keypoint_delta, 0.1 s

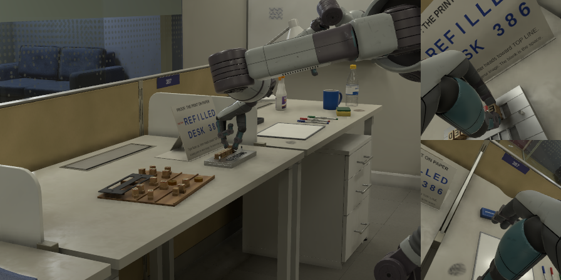R 331 268 2579, 0 100 0, -81 0 59, 119, tips 21 -14 152, 30 130 154, 6 130 155. L 70 509 2366, -2 99 -11, 92 -2 -39, 3, tips 22 -41 153, 24 -74 155, 9 -56 79. Base. Camera 555, 0 20 98, 100 0 0

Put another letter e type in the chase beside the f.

R500500499500499501500499501i500500500 L500502486496503523504501519t502487496i502513496m500500500 B500500500
